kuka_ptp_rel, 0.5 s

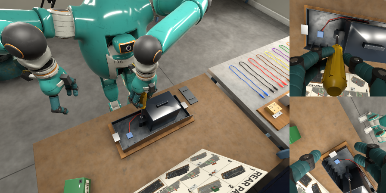R joints 113 91 -83 115 115 -95 -101, 367 -306 308, 0 0 -100, -86 51 0, 55, tips 0 -37 146, 12 35 147, -12 35 147. L joints 122 26 -91 73 -61 84 165, 455 -62 270, 1 0 -100, -11 99 0, 13, tips 0 15 144, 12 -13 145, -12 -18 146. Torso joints 484. Base. Camera 706 -221 742, -47 30 -83, 47 88 6

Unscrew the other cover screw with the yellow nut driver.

R: GRIP(55.6)
L: PTP_REL {A1 0.25, A2 1.31, A3 -0.02, A4 2.69, A5 -0.59, A6 -1.38, A7 1.45}
L: GRIP(14.9)
L: SET_thumb({thumb_x 0.0, thumb_y 17.7, thumb_z 6.7})
L: SET_index({index_x 0.0, index_y -12.5, index_z 5.0})
L: SET_middle({middle_x 0.0, middle_y -19.4, middle_z 7.0})
